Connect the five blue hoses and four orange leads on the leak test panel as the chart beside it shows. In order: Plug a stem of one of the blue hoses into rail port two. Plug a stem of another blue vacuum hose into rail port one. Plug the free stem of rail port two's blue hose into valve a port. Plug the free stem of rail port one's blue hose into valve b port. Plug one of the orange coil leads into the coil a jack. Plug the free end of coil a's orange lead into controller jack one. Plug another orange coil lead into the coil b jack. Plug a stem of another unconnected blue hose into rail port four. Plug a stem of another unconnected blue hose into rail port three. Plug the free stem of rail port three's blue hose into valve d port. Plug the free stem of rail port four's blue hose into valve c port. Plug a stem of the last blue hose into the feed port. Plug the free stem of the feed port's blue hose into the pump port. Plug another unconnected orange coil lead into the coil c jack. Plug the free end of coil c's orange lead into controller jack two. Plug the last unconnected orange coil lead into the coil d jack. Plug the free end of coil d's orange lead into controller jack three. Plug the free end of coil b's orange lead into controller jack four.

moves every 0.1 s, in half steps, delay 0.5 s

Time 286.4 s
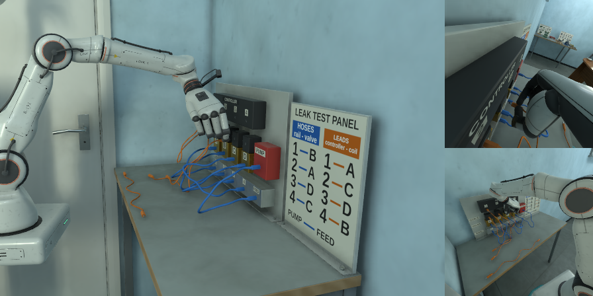C512 R502560559531594511533500406000t524553655i526576658m509564590r486560580l469559573e377492531

R499498498502498499500
R504498500502494499500
R507498501500490500500
R508498502500490500500
R508498502
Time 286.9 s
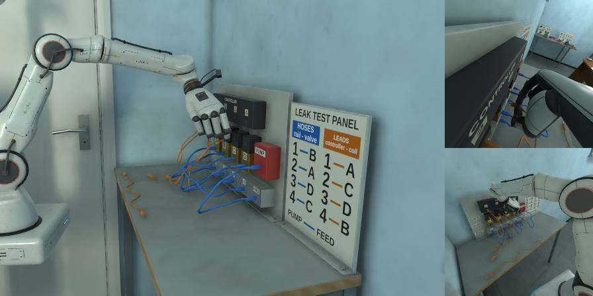C512 R502560559531594511533500406000t525553655i528576657m509564589r486561580l469559572e377492531

R507498501500498500500
R505498501
R505496501
R506496503
R506496503t503516491i501485490
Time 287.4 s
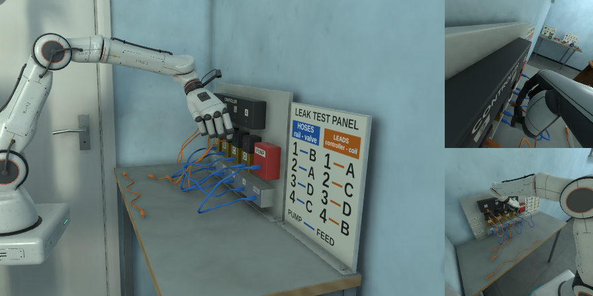C512 R504560560530594513539500408000t525553655i528576657m509564589r486561580l469559572e377492531

R505496501t504519489i502482488
R499498498t505523487i502478485
Rt506524486i501476483
Ri504477484
Ri505478485
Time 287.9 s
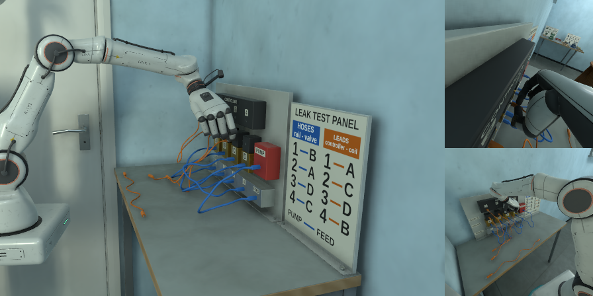C512 R505560561530595513539500408000t524553655i528576657m509564589r486561580l469559572e379493531

R496498498
hold
Rt507525485i505476484
R496498498500502500500t508528483i506474482
R500494500501506502500
